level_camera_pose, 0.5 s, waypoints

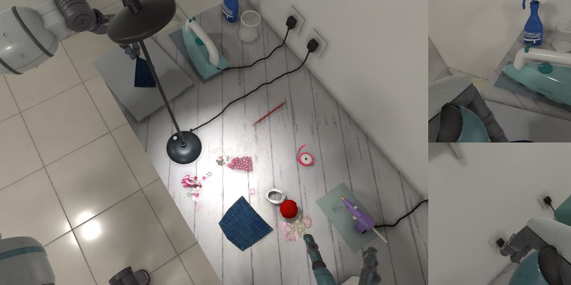R 308 705 2, 23 38 90, 97 -4 -23, 119, tips 21 -14 152, 30 130 154, 6 130 155. L -261 811 641, 25 93 -28, -20 -23 -95, 0, tips 14 -48 153, 26 -63 155, 9 -56 79. Camera 986, 2 94 35, 100 -2 0
R577676250523538590597496477119t500500500i500500500m500500500 L435703410525593472480477405000t500500500i500500500m500500500

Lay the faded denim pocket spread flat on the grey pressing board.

L424708410500587450491451414000t509471489i504527487
